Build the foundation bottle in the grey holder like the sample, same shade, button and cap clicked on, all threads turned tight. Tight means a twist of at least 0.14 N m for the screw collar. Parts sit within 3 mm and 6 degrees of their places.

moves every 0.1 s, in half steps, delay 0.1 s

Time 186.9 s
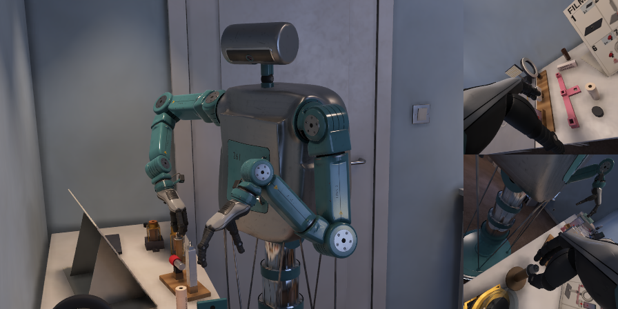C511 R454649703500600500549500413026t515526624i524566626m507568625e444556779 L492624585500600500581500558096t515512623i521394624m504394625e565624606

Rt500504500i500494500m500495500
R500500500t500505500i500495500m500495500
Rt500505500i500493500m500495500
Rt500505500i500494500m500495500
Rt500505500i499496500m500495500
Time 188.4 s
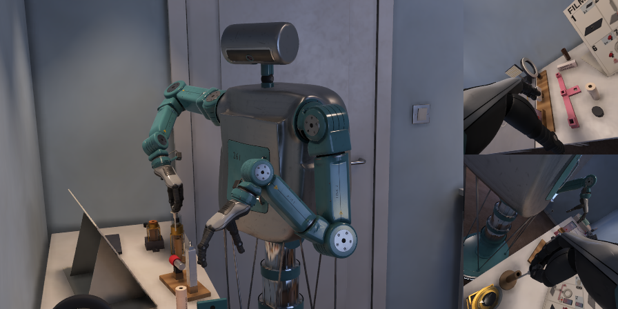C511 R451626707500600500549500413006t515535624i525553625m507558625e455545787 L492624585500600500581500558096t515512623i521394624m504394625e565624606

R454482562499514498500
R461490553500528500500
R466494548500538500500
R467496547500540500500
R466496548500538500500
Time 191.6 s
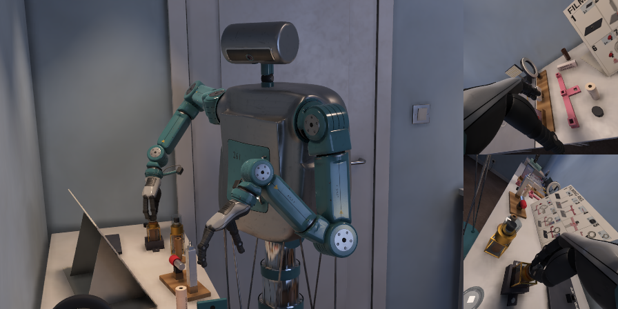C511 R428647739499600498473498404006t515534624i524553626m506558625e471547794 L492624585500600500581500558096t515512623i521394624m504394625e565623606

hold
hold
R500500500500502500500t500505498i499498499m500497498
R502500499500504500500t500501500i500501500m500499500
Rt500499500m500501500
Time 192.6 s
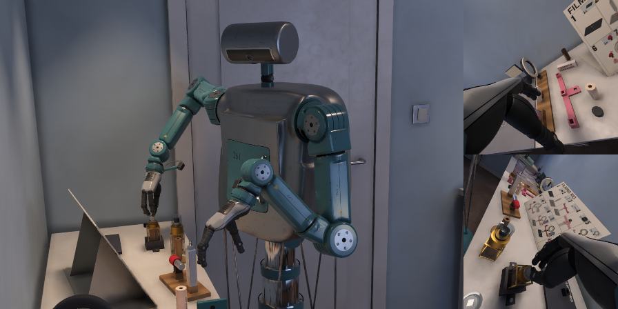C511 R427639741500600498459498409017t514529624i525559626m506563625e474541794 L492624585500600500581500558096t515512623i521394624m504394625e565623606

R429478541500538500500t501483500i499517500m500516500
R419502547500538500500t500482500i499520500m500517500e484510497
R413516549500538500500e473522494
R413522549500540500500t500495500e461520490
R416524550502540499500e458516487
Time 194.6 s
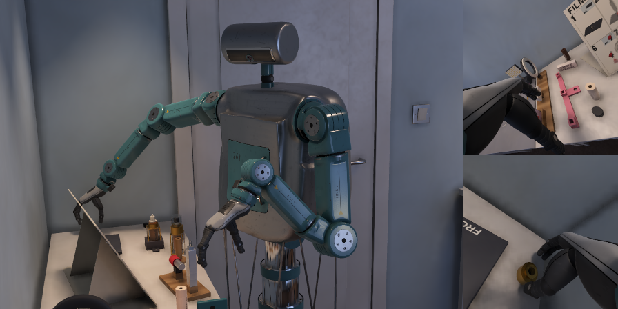C511 R362662779500600500400500501061t515509624i524585626m507585625e438565772 L492624585500600500581500558096t515512623i521394624m504394625e565624606

R499500498
hold
hold
hold
R502522499t500505500i500496500m500495500
R502544499
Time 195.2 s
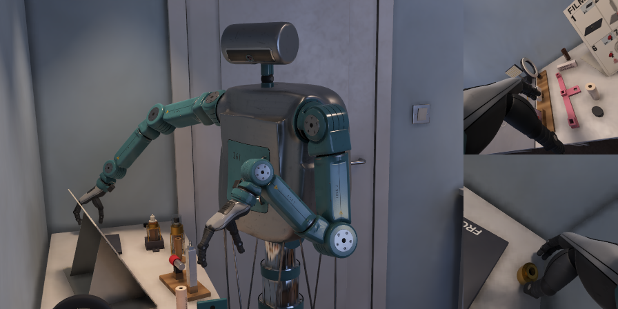C511 R362663779499600499400500501060t515510624i523584626m507584625e438566771 L492624585500600500581500558096t515512623i521394624m504394625e565624606

R503546501t500505500i500496500m500495500
R501530502t500504500i500495500m500495500
R501514502t500504500i500495500m500495500
Rt500504500i500495500m500495500
Rt500504500i500494500m500495500
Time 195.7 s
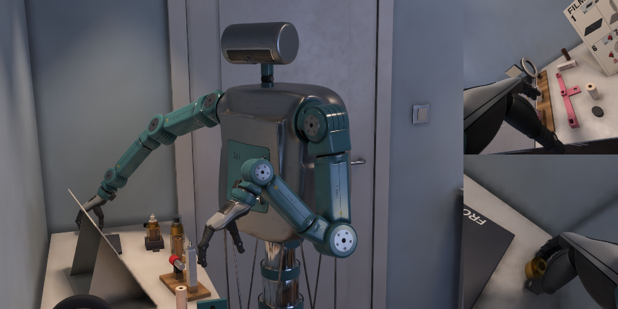C511 R363670779500600499400500501045t515516624i523576626m507576625e438574768 L492624585500600500581500558096t515512623i521394624m504394625e565624606

Rt500504500i500494500m500495500
Rt500504500i500494500m500494500
R500496500t500499500i500494500m500500499
R502476499500492500500t500506499i500497499m500498499
R504450499500482500500t501513498i500496498m499495498
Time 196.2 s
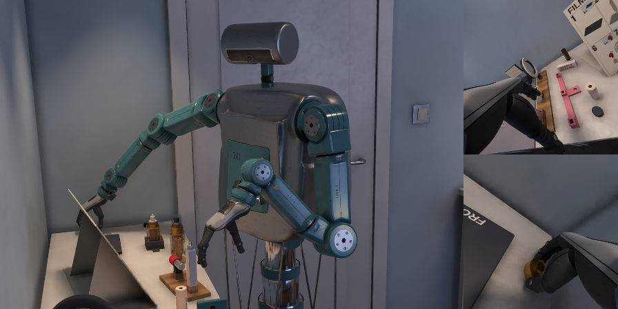C511 R363669779500600500400500499039t515517625i524570626m507572625e438572769 L492624585500600500581500558096t515512623i521394624m504394625e565624606

R511424494500472500500t501516497i499495498m499494498
R523408486500464500500t501512498i499495499
R540406476500460500500t501513498i499494499
R557416468499460498500t501514497i499493498m500493498
R569430460499460498500t501515497i499492498
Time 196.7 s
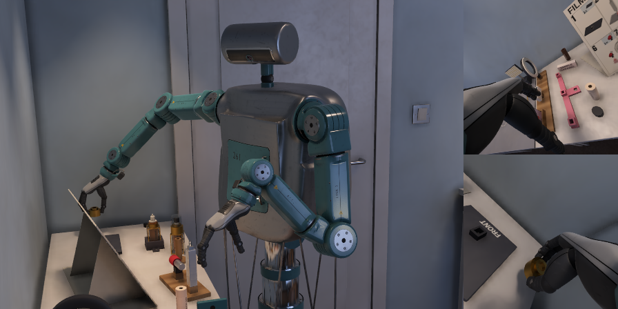C511 R369649776499600500404499472037t515519624i524571625m506571625e444556779 L492624585500600500581500558096t515512623i521394624m504394625e565624606

R579444454499460498500
R586456448497460499500
R589464446497460499500e556458527
R589470446497458499500
R590470448499458498500
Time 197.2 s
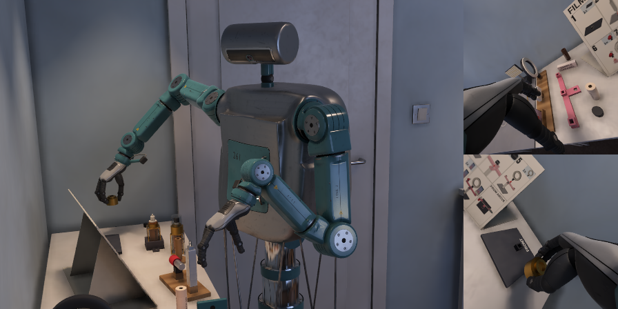C511 R390636763499600500420499440036t515520624i524571625m506571625e458540787 L492624585500600500581500558096t515512623i521394624m504394625e565624606

R590470448499460498500
R590470448499460498500
R591472446499460498500
R591476446499460498500
R588486449499460498500e532486506
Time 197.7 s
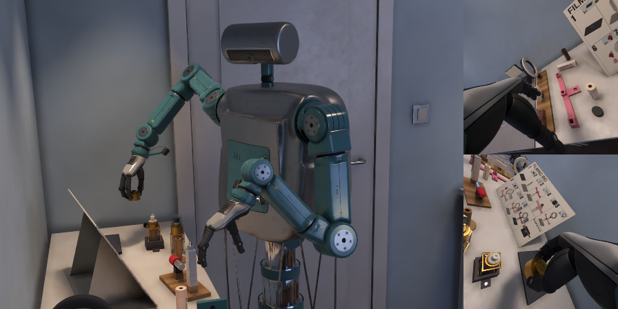C511 R413628749500600500446500416036t515520624i524571625m506571625e469530790 L492624585500600500581500558096t515512623i521394624m504394625e565624606

R581496453497462499500e520496504
R559516467497468499500e501508502
R532532483500476500500e486520503
R510528492e486522503
R501514497499496498500
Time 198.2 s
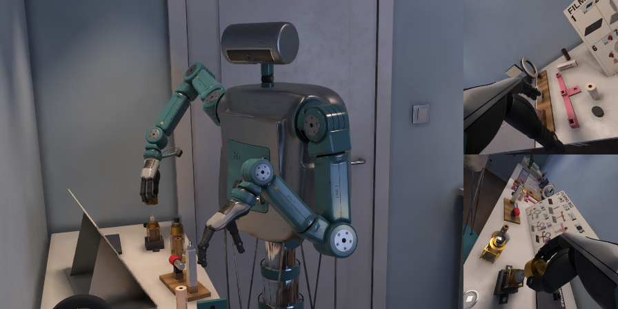C511 R428632740499600500472500404036t515520624i524571625m506571625e471531791 L492624585500600500581500558096t515512623i521394624m504394625e565623606

R500506500
hold
R500500500
hold
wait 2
R499514498
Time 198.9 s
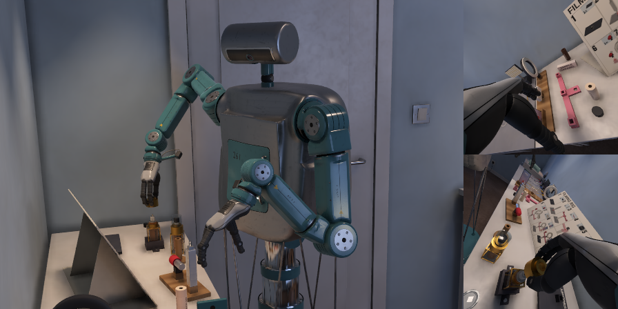C511 R428632740500600500473500404036t515520624i524571625m506571625e471531791 L492624585500600500581500558096t515512623i521394624m504394625e565623606

R499530498
R497546499
R497552499
R500548500
R500538500
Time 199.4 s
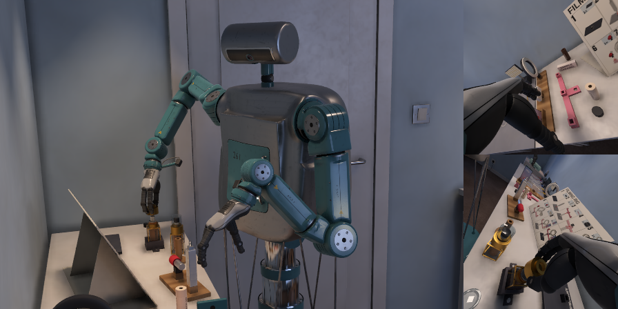C511 R428642739500600499473499404036t515520624i524571625m506571625e466539791 L492624585500600500581500558096t515512623i521394624m504394625e565623606

R500528500
R500520500t500515497
hold
hold
R500500500
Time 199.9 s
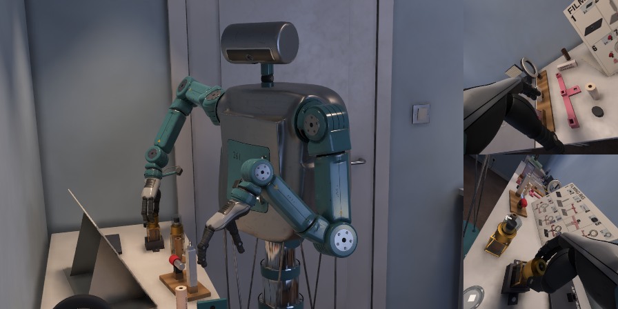C511 R428648739500600499473500404036t515520624i524571625m506571625e464542791 L492624585500600500581500558096t515512623i521394624m504394625e565623606

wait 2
R499502498
R499504498
R500510500
R500512500500506500500
R500508500500534500500
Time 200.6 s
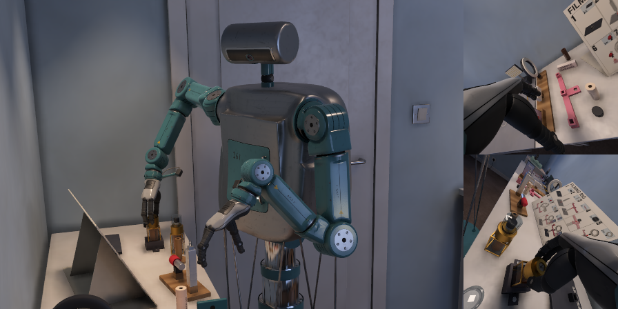C511 R428649739500600500471500404036t515520624i524571625m506571625e464544791 L492624585500600500581500558096t515512623i521394624m504394625e565623606

R500502500500564500500
R500502500500580500500
R498502501500584500500e524512509
R498500501500584500500
R498500501500580500500
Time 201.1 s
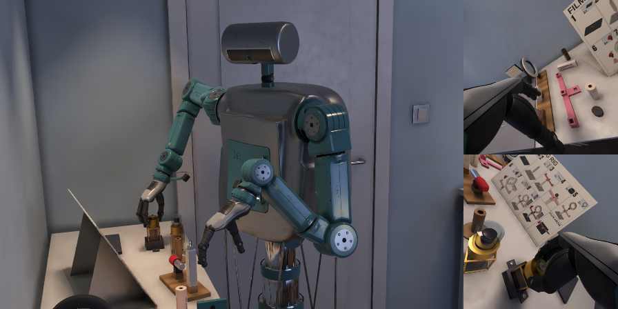C511 R428650739500600499418500443036t514520624i524570625m506571625e469545793 L492624585500600500581500558096t515512623i521394624m504394625e565623606

R499500503500550500500e492512496
R501500502501518502500
R500502500
hold
hold
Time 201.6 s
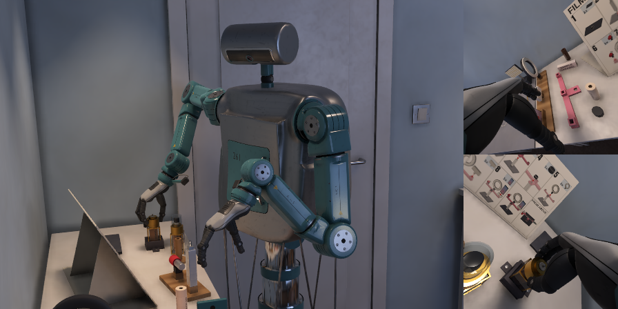C511 R428650739499600500407499463036t514520624i524570625m506571625e469547793 L492624585500600500581500558096t515512623i521394624m504394625e565624606

hold
R498500501t502511498i499494499m501494498
R498498501t501504500i500498500m500498500
R500498500500494500500t500499500i500501500m500501500
R500498500500480500500i500501500
R500500500500444500500t500499500i500502500m500502500
R500500500500410500500t500498500i500503500m500503500
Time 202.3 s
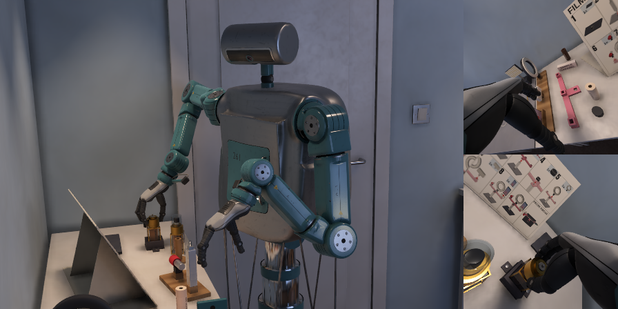C511 R428649739500600500412500453040t514517624i524572625m506573625e469545793 L492624585500600500581500558096t515512623i521394624m504394625e565624606

R500500500500394500500t499497500i500504500m500504500
R500500500500390500500t499497500
R502500499500388500500t500499500i500503500m500502500
R502500499500390500500
R502500499501390497500m500501500
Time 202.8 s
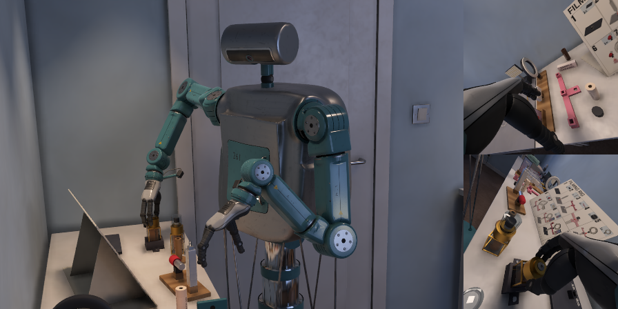C511 R428649739499600500489499401048t514514624i524577625m506577625e461546790 L492624585500600500581500558096t515512623i521394624m504394625e565624606

R503500501501390497500t501501500i500501500
R503500501501390497500m500501500
R502500499500392500500
R502500499500392500500
R503500501502390499500
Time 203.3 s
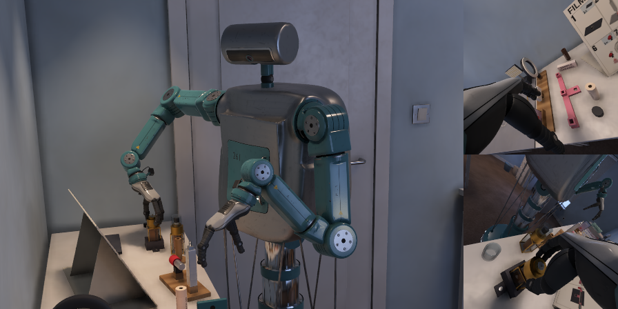C511 R428649739499600499577500437048t515515624i524578625m506578625e446553781 L492624585500600500581500558096t515512623i521394624m504394625e565624606

R502500499502390499500
R500500500502390499500
R502500499502390499500e467518465
R502500499500390500500
R499500498500390500500
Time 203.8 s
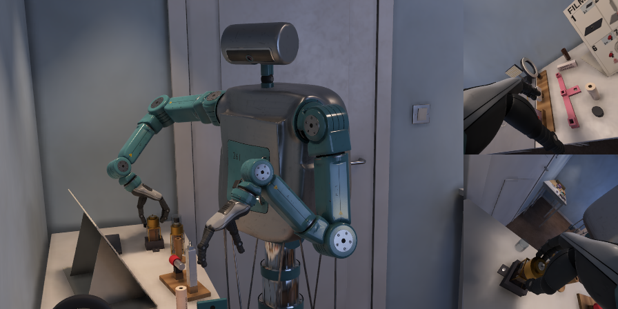C511 R428650740500600499598500522048t515515624i524578625m506578625e439558774 L492624585500600500581500558096t515512623i521394624m504394625e565624606

R500500500501390502500
R500500500501392502500e489502487
R500500500502392499500
R497500499500392500500
R500502500500398500500
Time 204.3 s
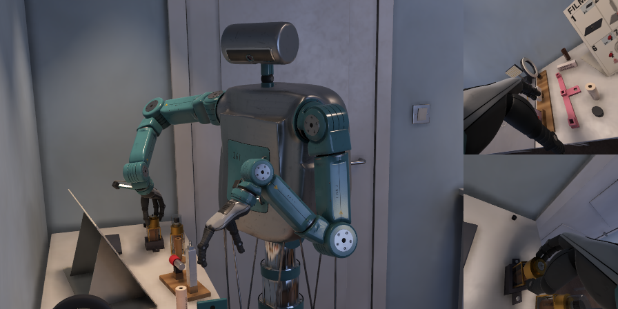C511 R428649739500600500525500597048t515515624i524578625m506578625e435560770 L492624585500600500581500558096t515512623i521394624m504394625e565624606

R500500500501434502500
hold
hold
hold
hold
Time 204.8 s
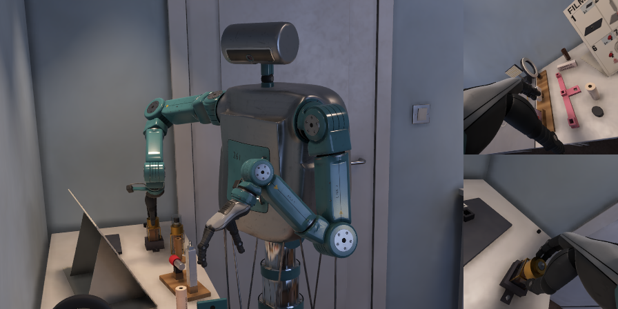C511 R428649739500600500486500599048t515515624i524578625m506578625e436560771 L492624585500600500581500558096t515512623i521394624m504394625e565624606

R500500500500502500500t500503500i500497500m500498500
R499502498500504500500t500505500i500495500m500495500
Rt500505500
R500500500t500505500i500495500m500495500
Rt500501500i500495500m500501500
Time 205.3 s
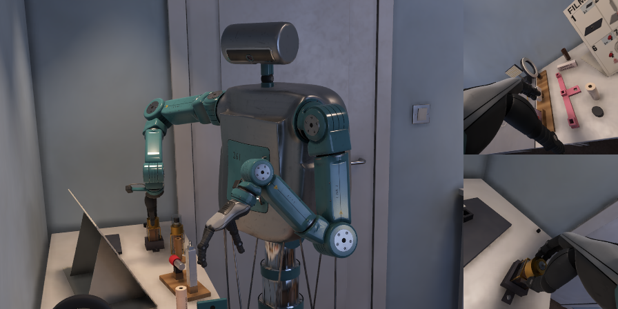C511 R428650739500600500488500599039t515519624i524573625m506574625e436560771 L492624585500600500581500558096t515512623i521394624m504394625e565624606

R500500500500508500500t500503500i500499500m500499500
R500500500500544500500t501509498i499497499m500496499
R500500500500586500500t501512498i499496499m500494499
R500500500500608500500t501509498i499496499m500496499
R500500500500612500500t501510498
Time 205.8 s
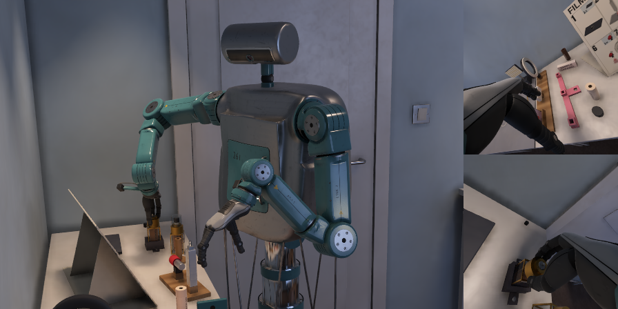C511 R428650739500600500538500592037t515521624i524573625m506574625e435561769 L492624585500600500581500558096t515512623i521394624m504394625e565624606

R500500500500610500500t501511498i499495499m500495498
R500500500498610501500t501513498i499494499m500494498
R500500500498612501500t502514497i499493499m500493498
R500500500499612498500
R500500500499610498500
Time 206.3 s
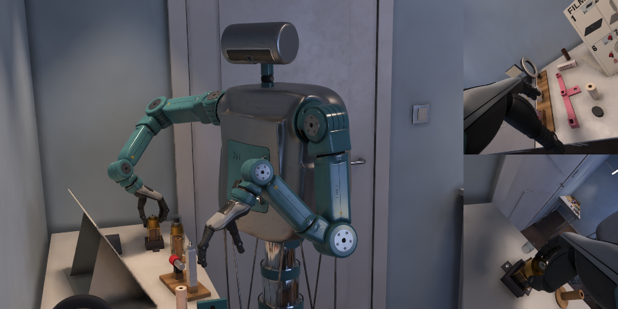C511 R428650739500600500599500516037t515522624i524573625m506574625e438558774 L492624585500600500581500558096t515512623i521394624m504394625e565624606

R500502500498610501500
R500502500498610501500
R500500500498610501500
R500500500500610500500e550472540 Le498500501
R500502500500610500500
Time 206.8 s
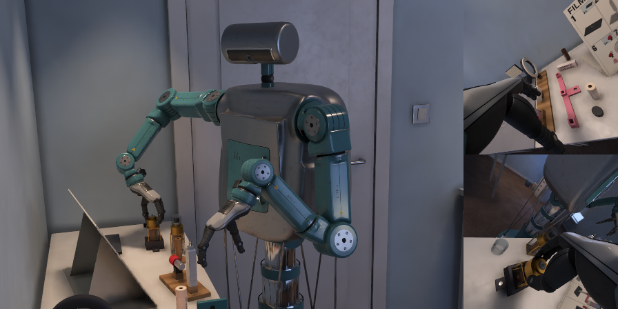C511 R428650740500600500566500425037t516522624i524573625m506574625e449551783 L492624585500600500581500558096t515512623i521394624m504394625e565624606

R499502498498612501500
R500502500500612500500
R500502500500610500500
R500502500501610502500
R498502501501610502500
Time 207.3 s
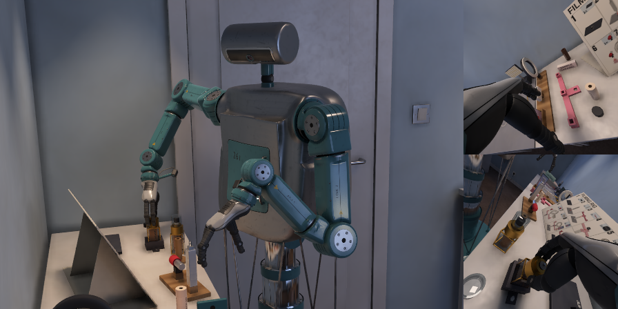C511 R428650739501600500471500404037t516521624i524572625m506573625e463544790 L492624585500600500581500558096t515512623i521394624m504394625e565624606

R498502501501610502500
R497502499501612502500e539522516
R498502501500604500500
R498502501501566502500
R498502501501524502500
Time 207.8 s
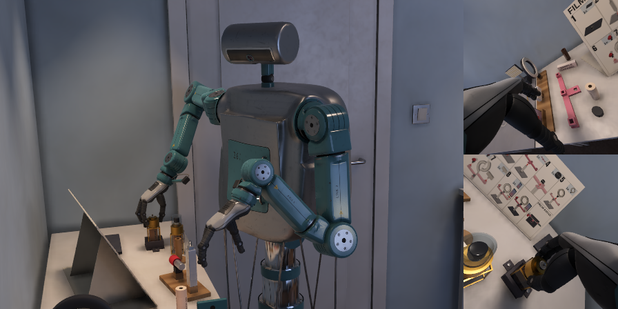C511 R428650739500600499408500462037t515521624i524572625m506573625e471548794 L492624585500600500581500558096t515512623i521394624m504394625e565624606

hold
hold
hold
R496500501t500507499i499497499m500497499e489490498
R496498501t500501500i500500501m500499500e485490494
R498498501502492499500t500499500i500501500m500501500e490492495
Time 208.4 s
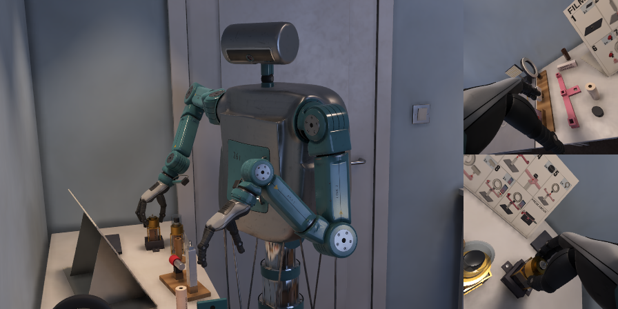C511 R428650739500600499407500463037t515521624i524573625m506574625e470547793 L492624585500600500581500558096t515512623i521394624m504394625e565624606

R498500501500478500500t500499500i500502500m500502500e496486499
R498500501500442500500t500498500m500502500
R500500500500408500500t500498500i500503500m500503500
R498500501500392500500t500497500i500503500
R498500501500388500500m500501500
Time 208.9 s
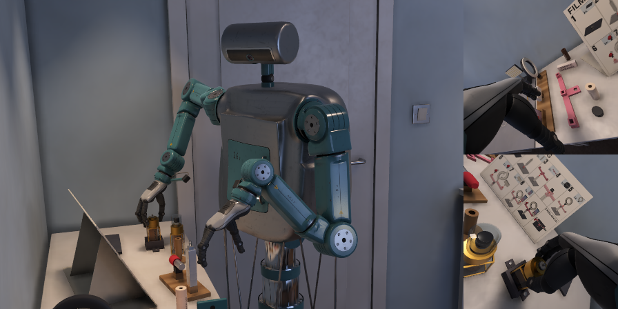C511 R428650739500600500428500431043t515518624i524575625m506576625e468544792 L492624585500600500581500558096t515512623i521394624m504394625e565623606

R500500500500386500500
R503500501500388500500i500501500
R502500499499388498500m500501500
R502500499499388498500
R502500499501388497500
